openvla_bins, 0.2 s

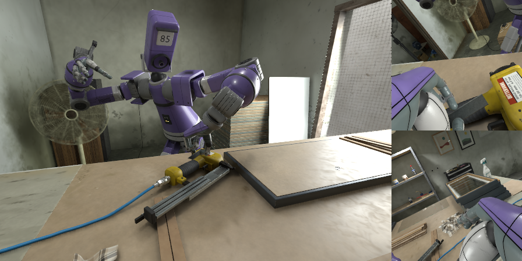R -382 -212 720, 80 59 -10, -29 23 -93, 96, tips 15 -12 123, 21 106 124, 4 106 125, -13 107 122. L 5 86 640, 0 95 32, 88 15 -46, 7, tips 18 -31 106, 19 -62 108, 6 -44 63, -10 -42 56. Camera 359, 0 -96 -29

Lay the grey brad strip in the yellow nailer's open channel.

128 128 128 128 128 128 255 128 128 128 128 128 128 128 128 128 128 128 128 157 135 121 128 152 135 0 128 128 128 128 128 128 128 128 128 128 128 128
